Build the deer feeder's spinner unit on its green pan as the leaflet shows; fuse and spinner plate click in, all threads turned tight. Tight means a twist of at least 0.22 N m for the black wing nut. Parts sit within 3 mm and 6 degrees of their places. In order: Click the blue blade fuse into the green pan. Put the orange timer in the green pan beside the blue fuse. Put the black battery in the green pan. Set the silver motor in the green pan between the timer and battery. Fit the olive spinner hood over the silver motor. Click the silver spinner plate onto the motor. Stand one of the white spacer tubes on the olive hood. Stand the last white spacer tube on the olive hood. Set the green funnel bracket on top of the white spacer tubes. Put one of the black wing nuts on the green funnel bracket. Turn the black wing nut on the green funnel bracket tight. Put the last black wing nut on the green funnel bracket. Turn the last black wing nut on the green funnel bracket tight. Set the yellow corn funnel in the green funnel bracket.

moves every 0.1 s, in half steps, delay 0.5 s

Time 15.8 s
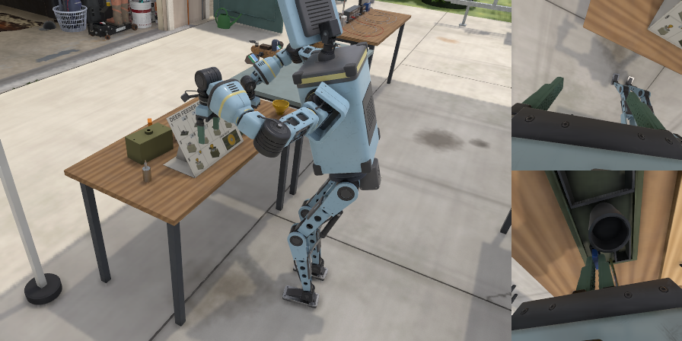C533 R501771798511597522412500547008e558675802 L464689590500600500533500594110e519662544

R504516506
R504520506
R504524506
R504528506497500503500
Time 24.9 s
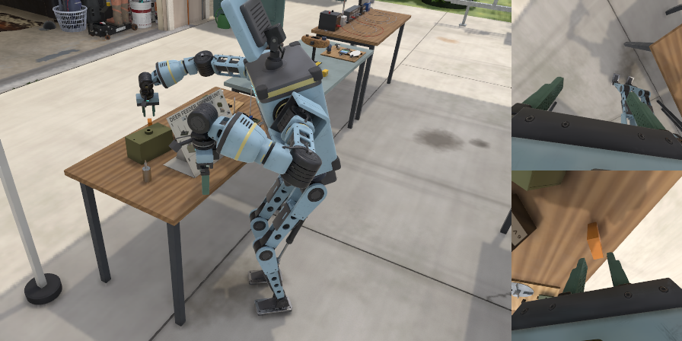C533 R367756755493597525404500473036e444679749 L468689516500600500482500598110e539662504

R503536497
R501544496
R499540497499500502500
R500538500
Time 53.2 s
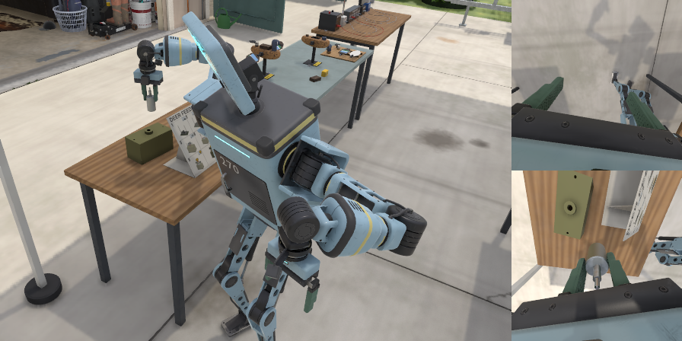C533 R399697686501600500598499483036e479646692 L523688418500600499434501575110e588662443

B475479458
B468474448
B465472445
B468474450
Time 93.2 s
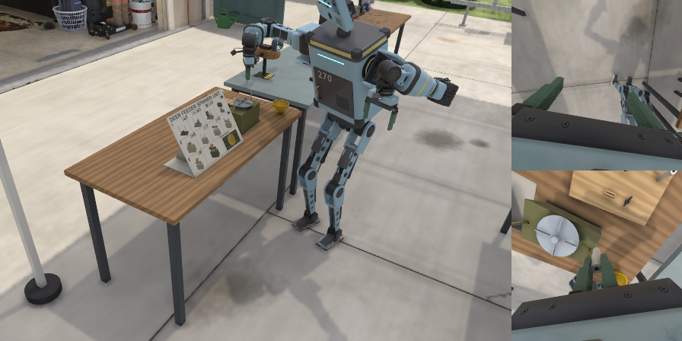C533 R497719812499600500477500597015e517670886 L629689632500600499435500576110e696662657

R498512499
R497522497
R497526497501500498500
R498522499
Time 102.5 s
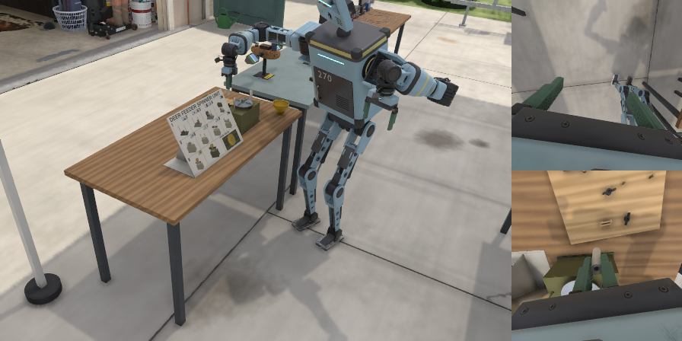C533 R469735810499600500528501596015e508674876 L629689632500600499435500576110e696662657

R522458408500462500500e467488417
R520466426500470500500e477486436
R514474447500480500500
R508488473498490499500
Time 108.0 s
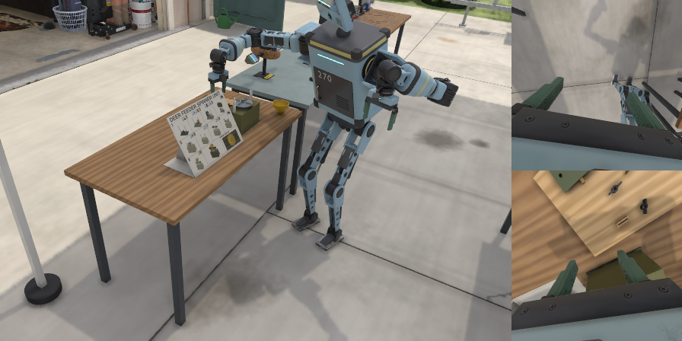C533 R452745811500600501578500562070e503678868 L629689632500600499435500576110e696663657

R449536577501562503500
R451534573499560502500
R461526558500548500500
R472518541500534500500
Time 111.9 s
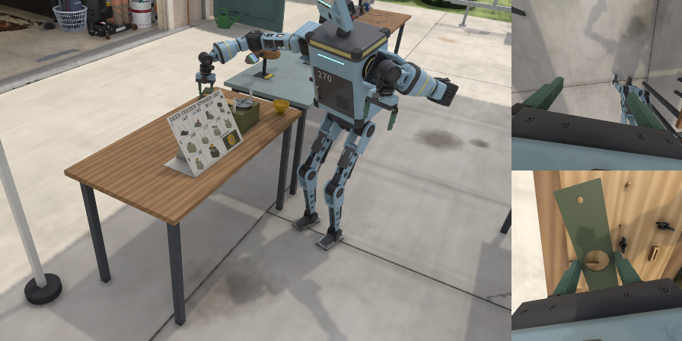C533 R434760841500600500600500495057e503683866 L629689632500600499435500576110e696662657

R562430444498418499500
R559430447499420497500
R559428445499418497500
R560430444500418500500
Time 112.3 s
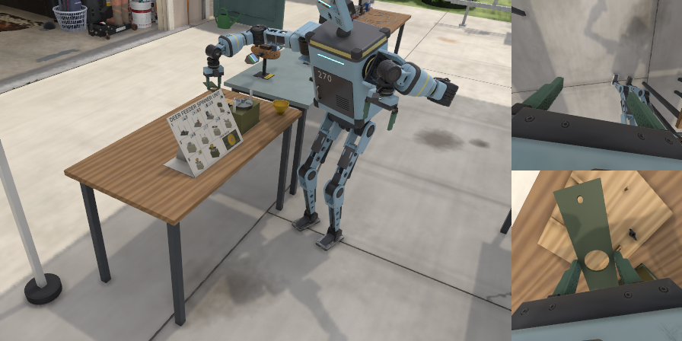C533 R449743829500600501581499559057e508676876 L629689632500600499435500576110e696662657

R562434444500420500500e491486490
R568458440501420498500
R574488436499420497500
R578514431499420497500
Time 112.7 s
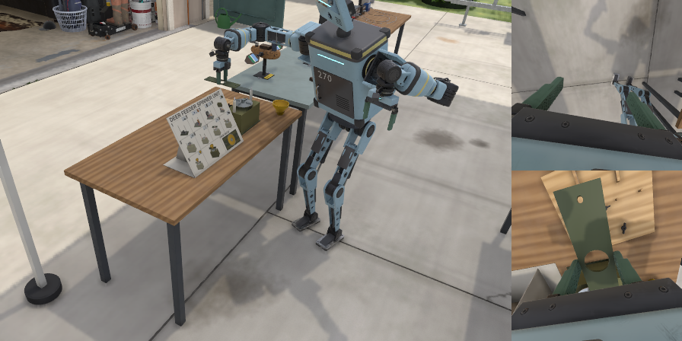C533 R462727818500600501533499594057e510673878 L629689632500600499435500576110e696662657

R578520431498420499500
R578522431500420500500
R576520435500422500500
R564516445498436499500e477504459
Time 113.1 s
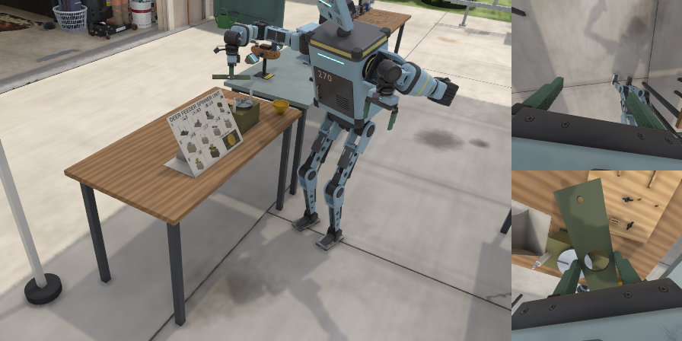C533 R476719805500600501473499596057e507672875 L629689632500600499435500576110e696662657

R547512460498454499500
R525506480498474499500
R509502493
hold
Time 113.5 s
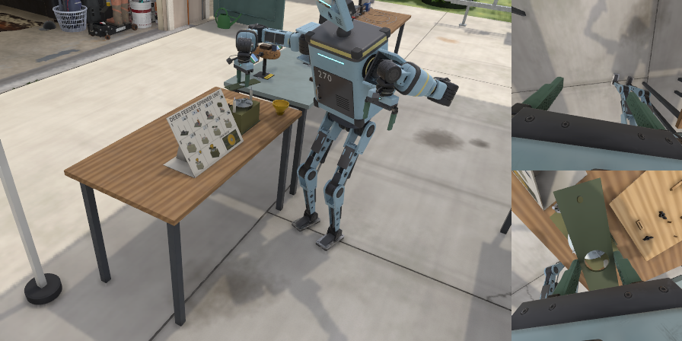C533 R491723792499600501429499570057e504674869 L629689632500600499435500576110e696662657

hold
R475506510
R454512521501502498500
R453518523
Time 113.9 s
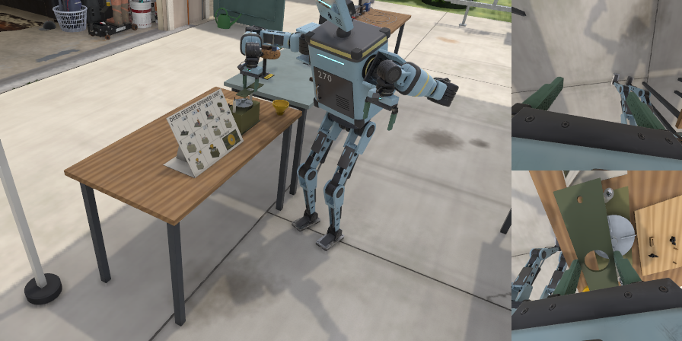C533 R499725785499600500411499546057e500675863 L629689632500600499435500576110e696662657

R463522518499502497500
R479524509
R492524503
R498526499
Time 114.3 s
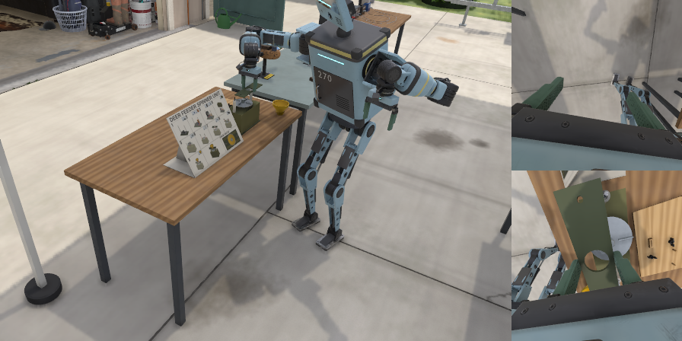C533 R496726786499600500411500546057e500675863 L629689632500600499435500576110e696662657

R498528499
R500520500
R499520502
hold
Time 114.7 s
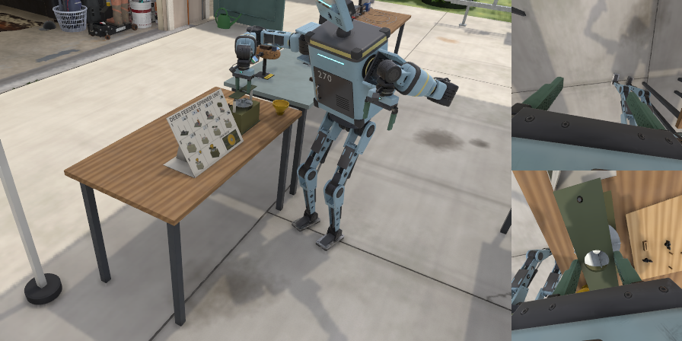C533 R490731789502600499412502547057e502676866 L629689632500600499435500576110e696662657

hold
R499510502
R497502501
R497510501
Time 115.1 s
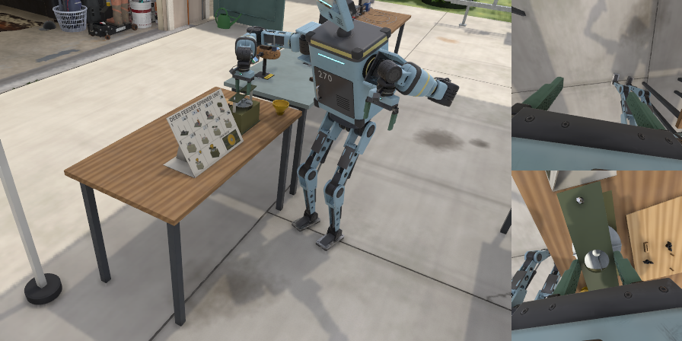C533 R489732789501600499412501547057e502676866 L629689632500600500435500576110e696662657

R497518501
R499520502
hold
hold
hold
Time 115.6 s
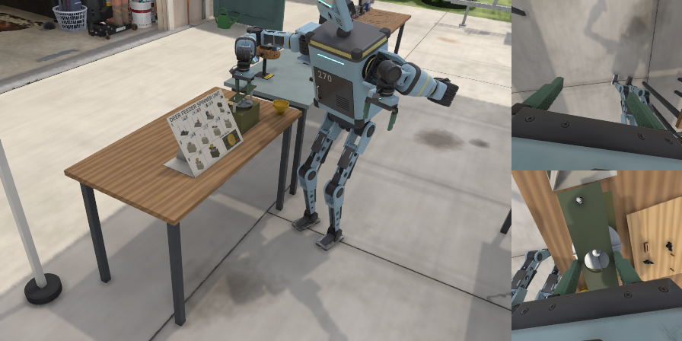C533 R489732789501600499411502547057e502677866 L629689632500600500435500576110e696663657

R499510502
R497502501
R498510499
R498518499
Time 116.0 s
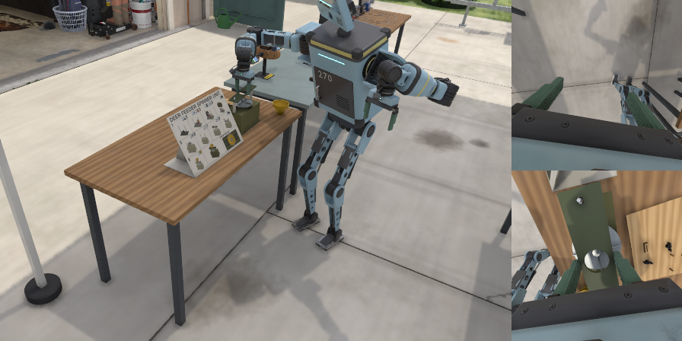C533 R489732789501600499411501546057e502677866 L629689632500600499435500576110e696662657

R499520502
hold
hold
hold
R500508500
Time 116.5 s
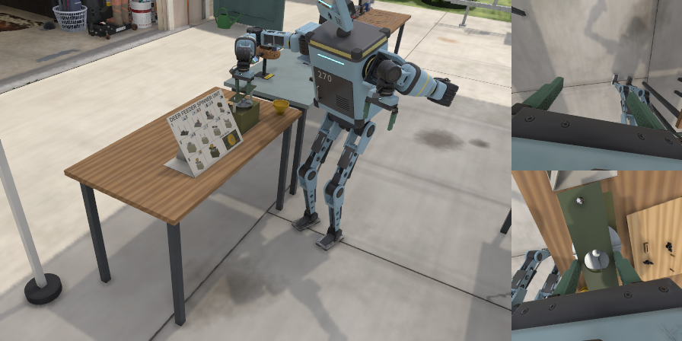C533 R489732789501600499411502546057e502677866 L629689632500600499435500576110e696662657

R500498500
R500488500
R500482500
R498484499
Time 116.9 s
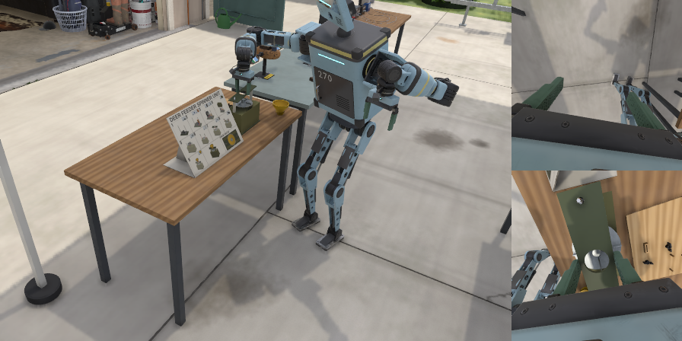C533 R489732789501600499411501546057e502677866 L629689632500600499435500576110e696662657

hold
hold
hold
R499502502499502504500
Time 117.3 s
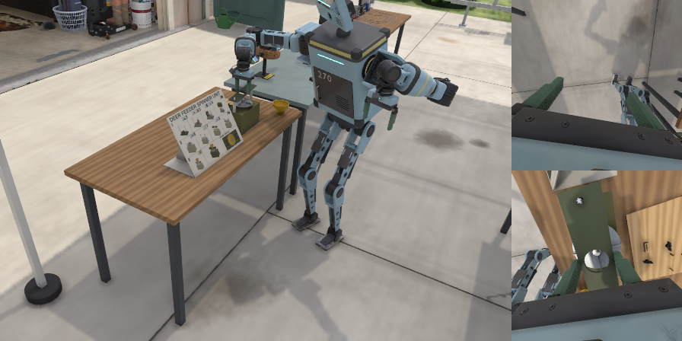C533 R489731789501600499412502547057e502676866 L629689632500600499435500576110e696662657

hold
R501504503496504505500
R501504503496504505500
R501504503497502503500
R499504502497502503500
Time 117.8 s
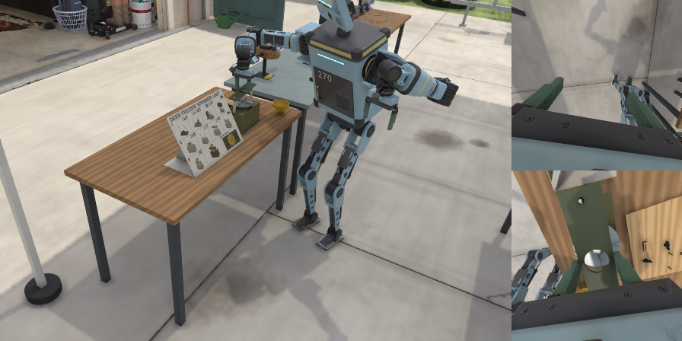C533 R489730789501600499411501546057e502676866 L629689632500600499435500576110e696662657

R499506502495502502500
R499506502495502502500
R499508502497502503500
R497512501497502503500
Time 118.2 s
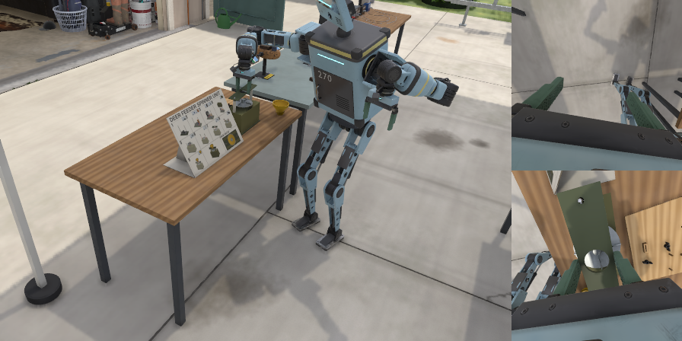C533 R490731789498600497412500547057e503676867 L629689632500600499435500576110e696662657

R497516501497500503500
R499518502
R499512502499502502500
hold
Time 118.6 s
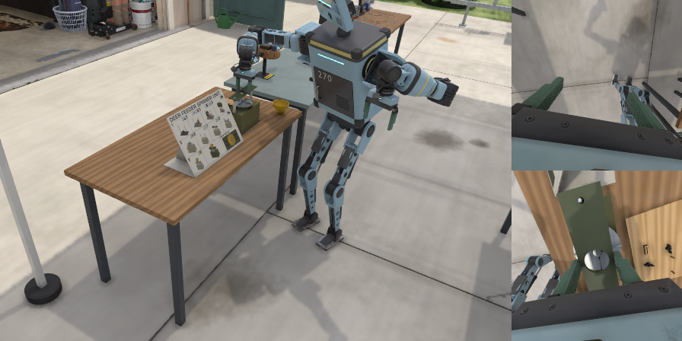C533 R490732789496600493412500548057e504676870 L629689632500600499435500576110e696662657

hold
R498502499500502500512
hold
hold
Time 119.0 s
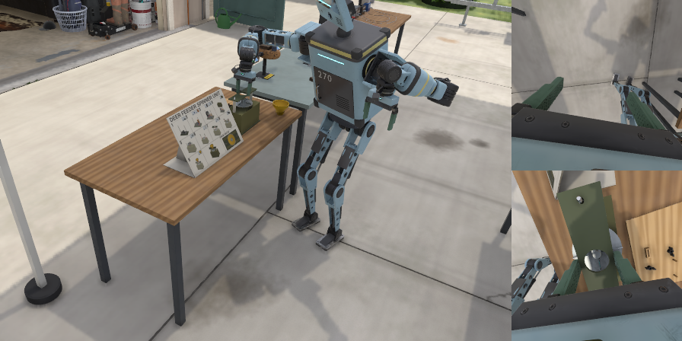C533 R490734789495599491412500547057e505676871 L629689632500600499435500576110e696662657

R502500501
hold
hold
hold
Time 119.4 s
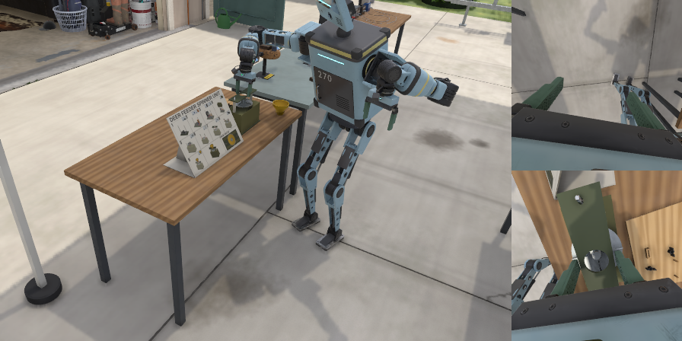C533 R489735789494599491412499548069e505677871 L629689632500600499435500576110e696662657

R500472500
R496444505
R477442526500498500500
R457460550503494499500
R441480570503492499500
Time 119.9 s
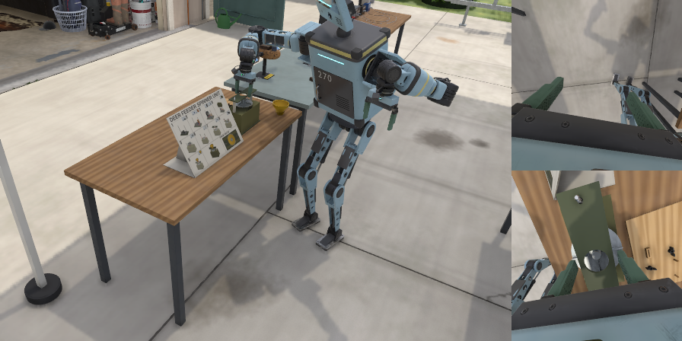C533 R490735789494599491412499548069e505677871 L629689632500600499435500576110e696662657

R433496580503492499460
R433520580505492498460
R438540573505492498463
R445562567504492500500
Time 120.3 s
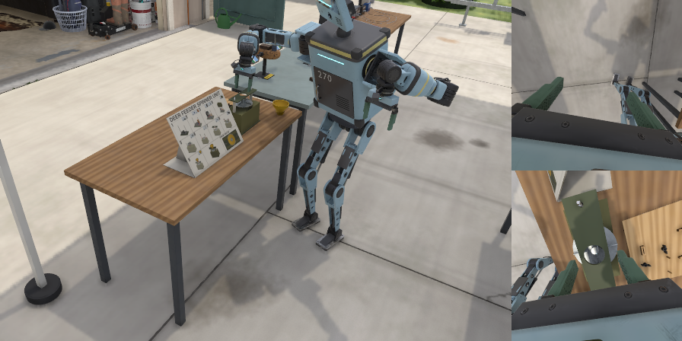C533 R487725793494599491412499547069e507674875 L629689632500600499435500576110e696662657

R449574562504494500500
R453580557504494500500
R453580555504492500500
R453580555504492500500
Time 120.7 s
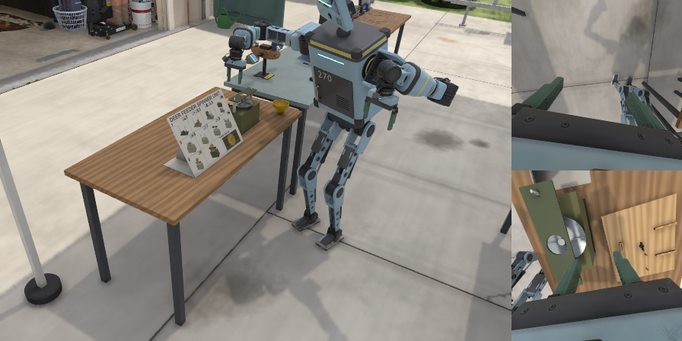C533 R473727809496600493409500542042e512672881 L629689632500600499435500576110e696662657

R453580555503492499500
R453578555503492499500
R457576552504494501500e483516478
R465560542504496501500
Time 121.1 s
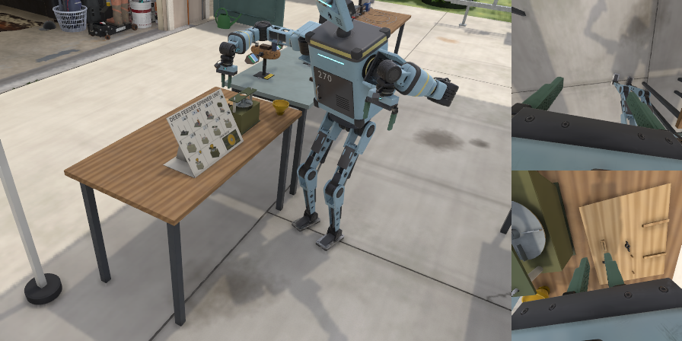C533 R462743822498600496407500537027e513674882 L629689632500600499435500576110e696662657

R473540531502496501500
R487522517
hold
hold
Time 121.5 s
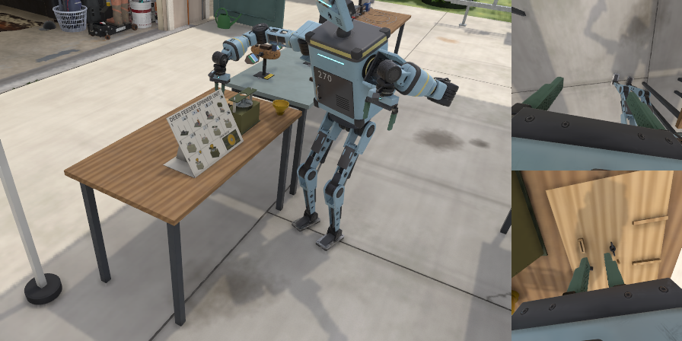C533 R452760834500600498405500531027e510678878 L629689632500600499435500576110e696663657

hold
R501516498
R499532497500498500500
R499540497
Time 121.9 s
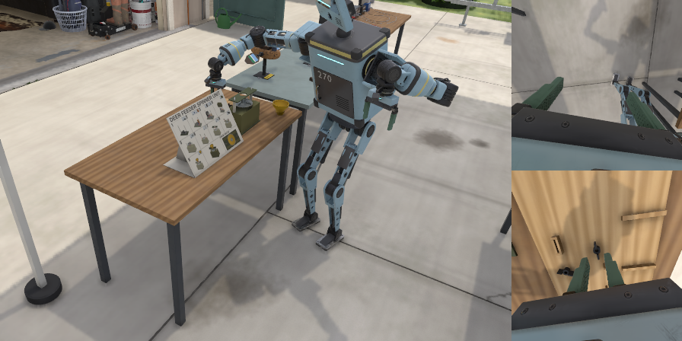C533 R447768840500600500404500529027e508680875 L629689632500600499435500576110e696663657

R498538499
R500534500
R502526501
R502514501
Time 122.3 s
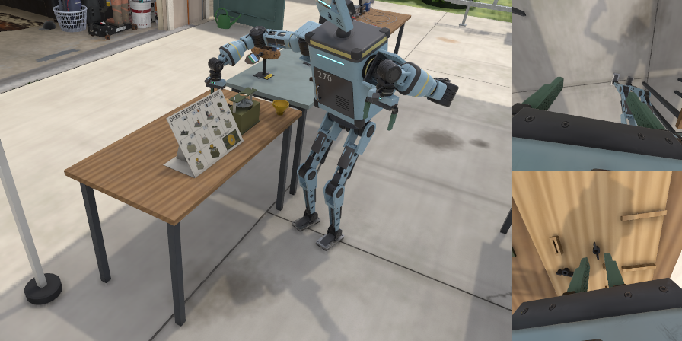C533 R448770839499600500404500529027e507681874 L629689632500600499435500576110e696663657

hold
hold
R500500500500500500473
hold
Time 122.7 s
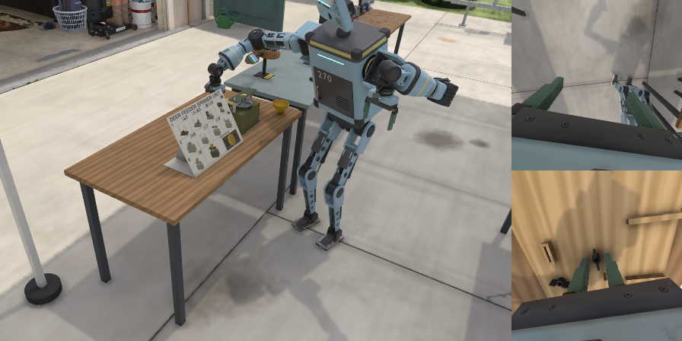C533 R447778839500600500404500528027e506684872 L629689632500600499435500576110e696663657

hold
hold
hold
hold
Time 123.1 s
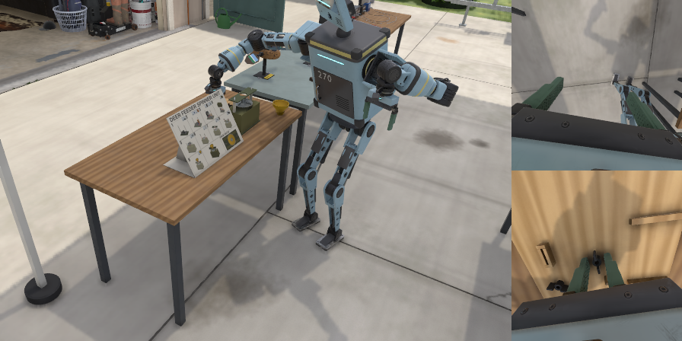C533 R447779839499600500404500528027e506684871 L629689632500600499435500576110e696663657

R500478500
R503454499
R518434505500490500500
R537426510500480500500
R553418514500472500500
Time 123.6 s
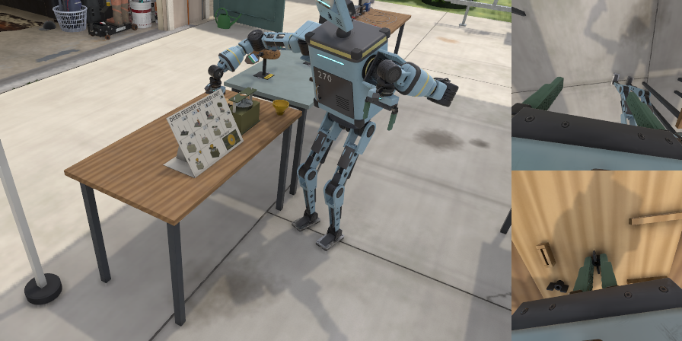C533 R447779839500600500404500528014e506684871 L629689632500600499435500576110e696663657

R562414517501468498500
R566412517501464498500
R566414517498464499500
R565414516498464499500
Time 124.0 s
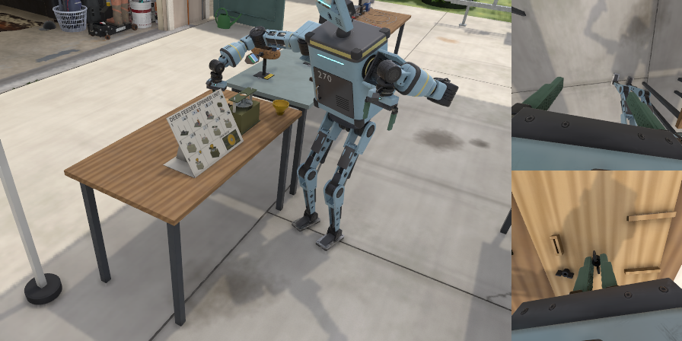C533 R450768840499600500403499523014e508680875 L629689632500600499435500576110e696663657

R565414516501466498500e561474542
R565416516501466498500e562480539
R563418515499466497500e560482533
R551434513499472497500e548486525
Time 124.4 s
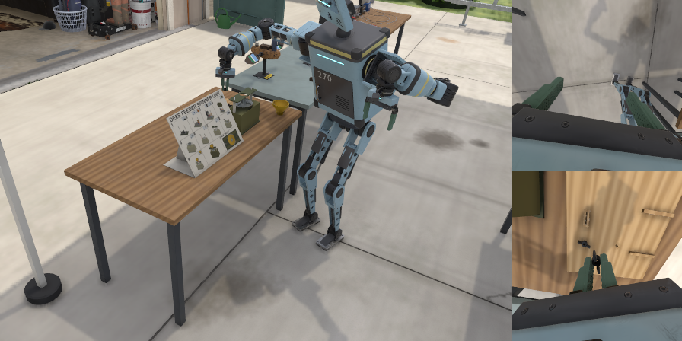C533 R463750843499600500400499499014e519671888 L629689632500600499435500576110e696663657

R535452509498480499500e535492515
R518478505
R506492500
R500498500
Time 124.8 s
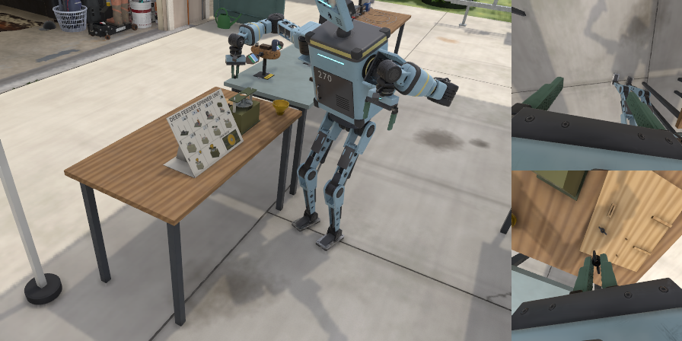C533 R479729847499600499404499471014e536664899 L629689632500600500435500576110e696663657

hold
hold
B502502498
B505506495
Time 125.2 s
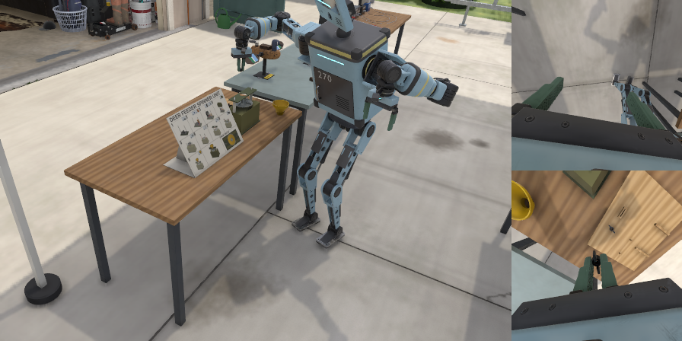C533 R483723848499600499407499462014e541663901 L629689632500600499435500576110e696663657

B509511491
B513516488
B517520485
B521524482
B524527479
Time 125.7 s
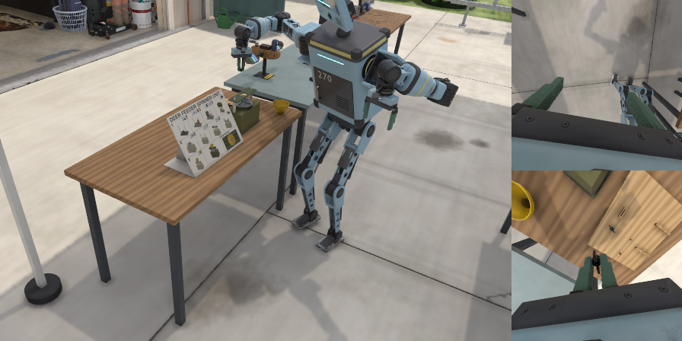C533 R484723848499600498407499463014e542663901 L628689631500600499435501576110e695663655

B526530477
B528533475
B529535473
B531536472
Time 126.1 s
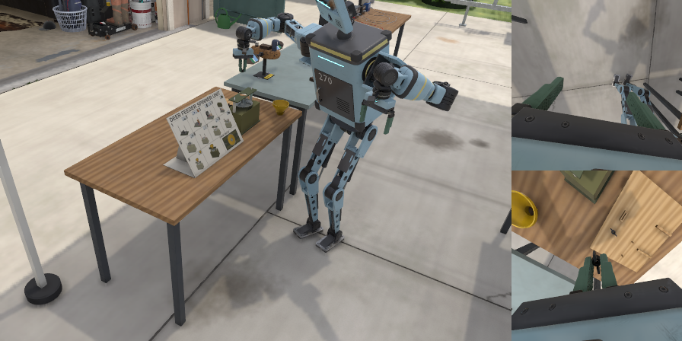C533 R487723844499600498405498467014e547663893 L621689620500600499439500579110e689663641

B532536472
L498500499 B533537471
B532537471
B531536472
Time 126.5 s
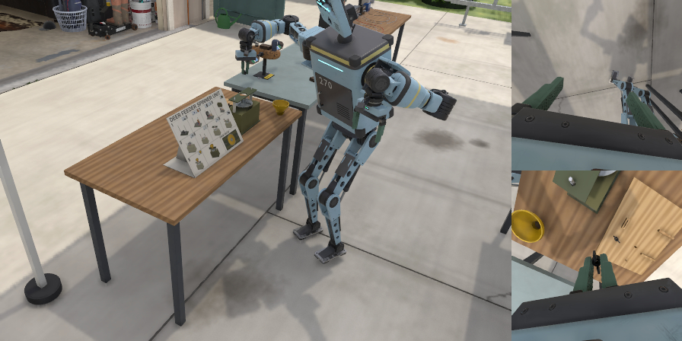C533 R491723835499600498403498475014e555663880 L608689602500600499445500583110e678663618

B530534474
B529533475
B526531476
B523527478
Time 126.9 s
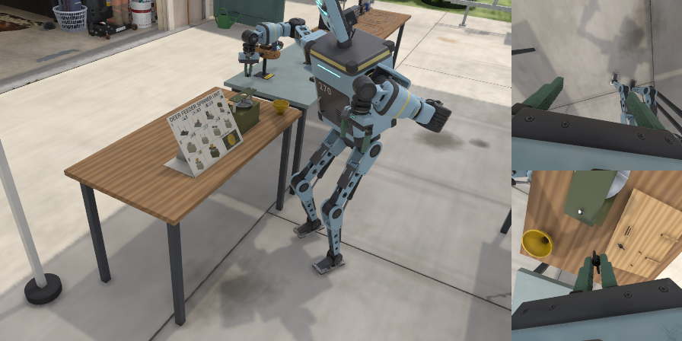C533 R495723825499600499401499483014e563663865 L592689583500600499452500588110e663663593

B521524481
B518520484
B514516488
B510512491
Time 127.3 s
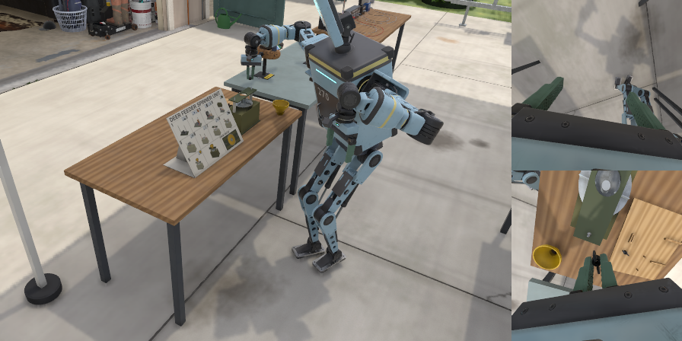C533 R498723816499600499400499490014e569663850 L576689567500600500459500591110e648663572

B506508494
hold
hold
hold
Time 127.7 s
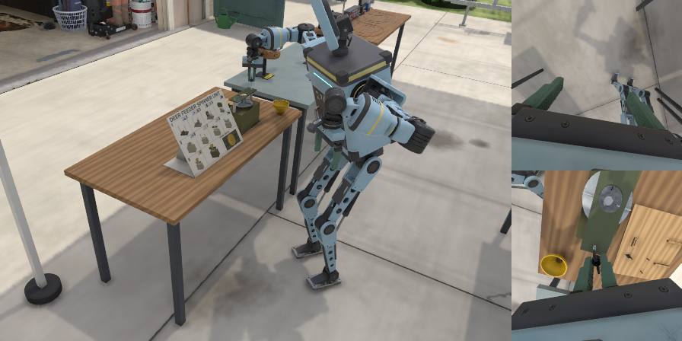C533 R500723810499600499400499495014e572663841 L565689557500600500464500593110e637663559

hold
hold
hold
hold
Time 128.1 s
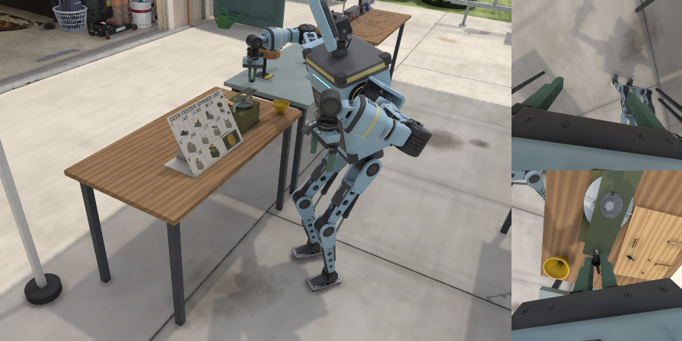C533 R500723809499600499400499497014e573663839 L563689555500600500465500594110e635663556

hold
R502512501
R504522501
R504516501
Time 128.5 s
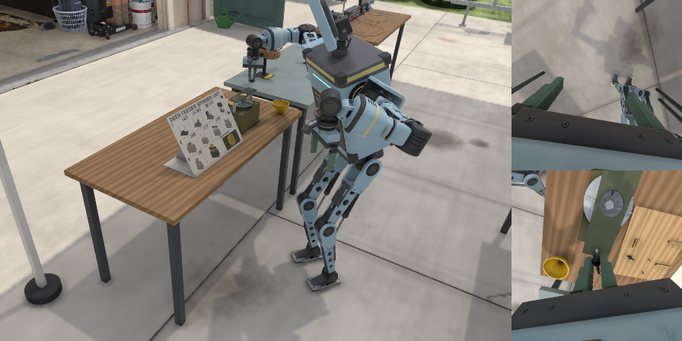C533 R500723809499600499400499496014e573663839 L563689556500600500465500594110e635663556

hold
R500500500
hold
R498502499501500498500
R498512499
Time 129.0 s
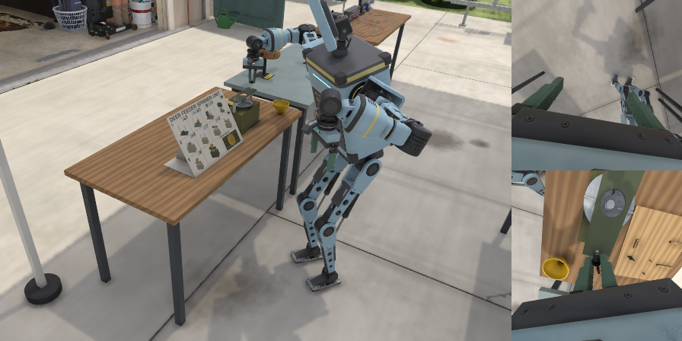C533 R501725809499600499400499496014e573663839 L563689556500600500465500594110e635663556

R496522500503500499500
R497524501
R498522499
R500522500
R500522500
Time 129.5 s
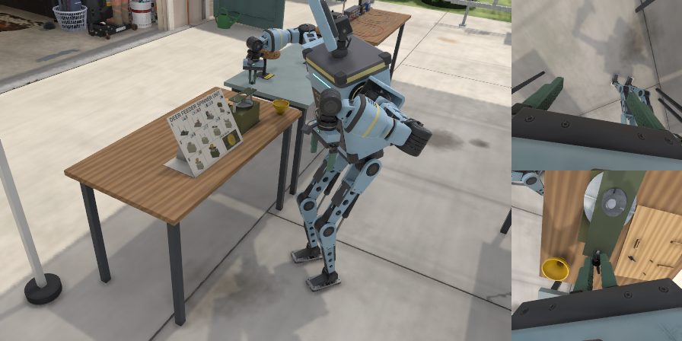C533 R501726809499600499400499496014e572663839 L563689556500600500465500594110e635663556

R500514500
hold
hold
hold
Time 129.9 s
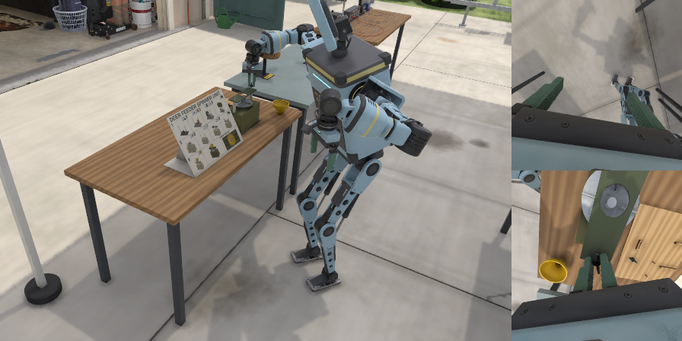C533 R500731809500600500400500497014e570663839 L563689556500600500465500594110e635663556

R500510500501544498500
R500510500501588498500e497504501
R500510500500608500500e500506500
R500510500500610500500e500502500
